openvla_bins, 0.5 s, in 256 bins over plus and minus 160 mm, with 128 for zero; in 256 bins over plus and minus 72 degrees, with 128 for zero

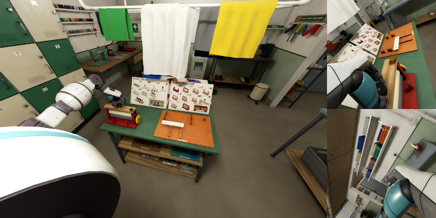R 648 367 85, 24 -72 65, 97 13 -22, 119, tips 21 -14 152, 30 130 154, 6 130 155. L -381 -34 927, -1 77 64, -94 21 -27, 33, tips 22 -31 153, 30 -85 155, 6 -85 154. Base. Head 37 39. Camera 750, 0 -78 -63

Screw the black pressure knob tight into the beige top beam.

128 128 128 128 128 128 255 128 128 128 128 128 128 128 128 128 128 127 128 128 113 116 80 128 135 129 128 122 129 128 124 128 128 128 128 128 128
